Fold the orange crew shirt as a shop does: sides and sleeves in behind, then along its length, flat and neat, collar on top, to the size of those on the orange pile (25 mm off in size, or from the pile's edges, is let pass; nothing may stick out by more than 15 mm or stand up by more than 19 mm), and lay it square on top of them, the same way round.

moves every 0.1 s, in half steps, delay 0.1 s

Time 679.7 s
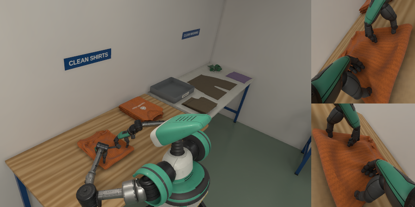C531 R473787561500600500400500508057t515511624i521583625m504583625r488583622l472586610e580736579 L447785529500600500527500404057t515489624i521417625m504417625r487417622l472415609e449741419

hold
Lm500500501
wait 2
Rm500501500
R500504500 L500504500t499500501m501499500
R500506500 L500506500
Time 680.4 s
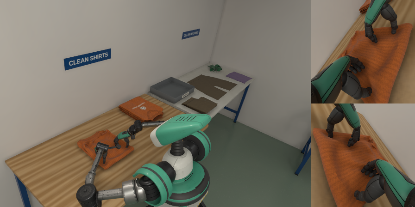C531 R473788560500600500400500508057t515511624i521583625m504583625r488583622l472586610e580736579 L447786529500600501527500404057t515489624i521417625m504418626r487417622l472415609e449741419

hold
Lm500499500
hold
Lt500501499i500501500r500502500l500501500
Lt500497499i500504500m500502500r500506500l500506500
R502502499 L502504499t501492499i500506500m500503500r500506500
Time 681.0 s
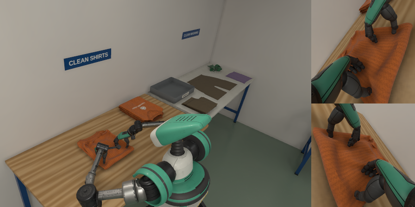C531 R473788560500600500400500508057t515511624i521583625m504583625r488583622l472586610e580737579 L447786529500600501527501404057t515489625i521417625m504417625r487418622l472416609e449741419

R505504497 L506504493m500504500r500506500l500505500
R510504492 L511502490t500495500i500504500m500504500r500505500l500504500e500492492
R513504489t500500501 L513502489m500504500r500505500l501504500
R516502488 L516502488t500501500m500504500l501504500
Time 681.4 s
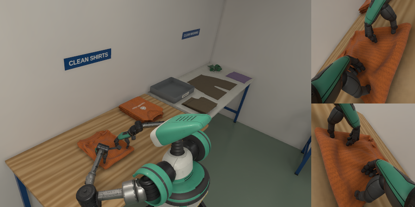C531 R474788560499600500400499508057t515511624i521583625m504584625r488583622l472586610e581737579 L448786528500600501527501404046t515482624i521423625m504420625r487425622l472423609e449741418

R516504486m500499500 L519504484t500501500i500502500m500503500r500503500l500503500
R519504484t501498500 L521502483m500503500
R521504483 L522502481l500501500
R523504481 L523502481498500499500r500501500l500501500
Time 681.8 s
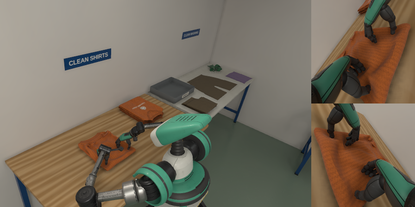C531 R477788557499600500400499508057t514512625i521583625m504584625r488583622l472586610e583737579 L451786525500600501527501404044t515483624i521425625m504423625r487429622l472426609e449741415

R523504481 L523502481m500502500r500501500
R523504481m500499500 L523502481l500501500
R522504481 L522502481
R522504481t501498499 L521502483l500501500
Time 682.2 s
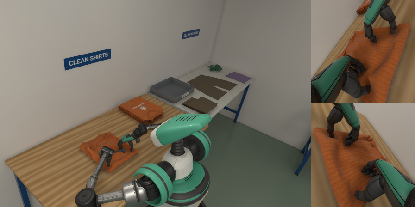C531 R482788553499600500400499508057t514511625i521583625m504583625r488583622l472586610e586737579 L456786521500600501527501404044t515483624i521425625m504423625r487430622l472427609e450741412

R519504484m500498500 L519502484r500501500
R518504486 L516502488
R516502488t502498500 L513502489
R513502489501500498500 L511502490
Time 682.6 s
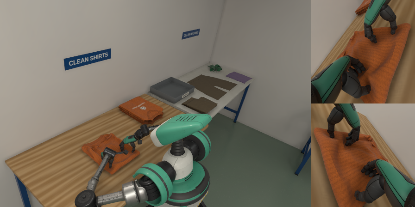C531 R485788550499600500400499508057t515511624i521583625m504583625r488583622l472586610e589737579 L459786518500600501527501404044t515483624i521425625m504423625r487430622l472428609e450741410

Rm501499501
R505504497
hold
Rt500499501
hold
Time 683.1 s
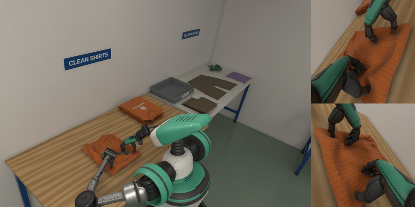C531 R486788549500600501400499508058t516510624i521583625m504583626r488583622l472586610e590737579 L460786518500600501527501404044t515483624i521425625m504423625r487430622l472428609e450741409

Rm500499500 Lt500504500i500492500m500494500r500490500l501492500
hold
Lr500490500l501493500
Lr500494500l500495500
L500502500r500496500l500496500
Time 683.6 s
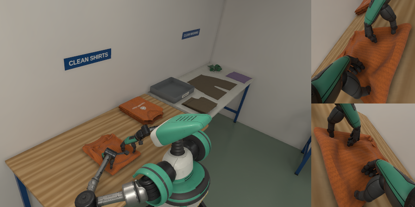C531 R486788549500600501400500508057t516511625i521583625m504583626r488583622l472586610e590737579 L460786517500600500527500404052t514486624i521418625m504419625r487420622l473420609e450741409

Rt500498500 Ll499496500
Rm500499499
hold
Rt499498500
Rt499498499m500499500
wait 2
Rt500499500
hold
Rm500499501
B495500500
B484500500
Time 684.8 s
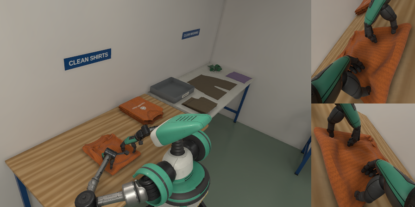C531 R486788549500600501400500508058t515510624i521583625m504583625r488583622l472586610e590737579 L460786517500600500527500404052t514486624i521418625m504419625r487417622l472415609e450741409

B469500500
B455500500
Rt501499501 B444500500
R505502495 B438500500
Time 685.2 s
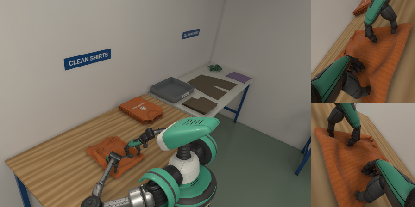C531 R497788541500600501400500508057t514511624i521583625m504583625r488583622l472586610e599736572 L470787509500600500527500404053t514486624i521417625m504418625r487417622l472415609e459741402

B436500500
B438500500
B444500500
B455500500
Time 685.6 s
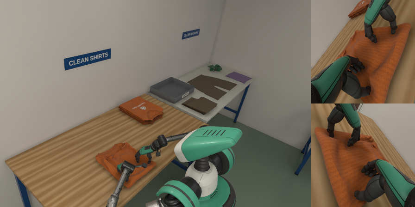C531 R517788525500600501400500508057t515511625i521583625m504583626r488583622l472586610e618737556 L491786493500600501527501404053t514486624i521417625m504417625r487417622l472415609e478741386

B468500500
B483500500
hold
hold
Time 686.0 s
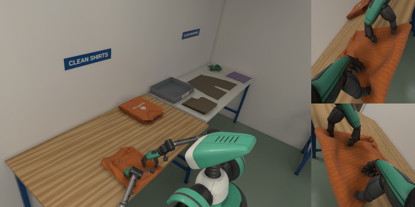C531 R526788517500600501400499508057t515511625i521583625m504583626r488583622l472586610e629737547 L500786485500600501527501404054t514486624i521417625m504417625r487417622l472415609e489741377

hold
Rt501500499m500501500
Ri500499500m500499500r500498500l500498500
Rt500505500i500496500m500497500r500493500l500492500
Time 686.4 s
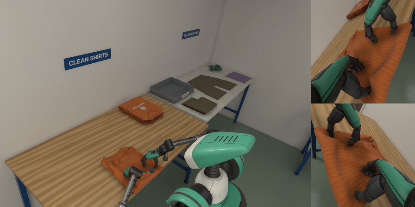C531 R525788518500600501400500508058t516510624i521583625m504582625r488583622l472586610e629737547 L499786486500600501527501404054t514487624i521417625m504418625r487417622l472415609e489741377

Rt500507500i500495500m500496500
Rt500505500r500494500l500495499
Rm500497500r500496500l500497500
Ri500498500m500497500r500496500l500497500
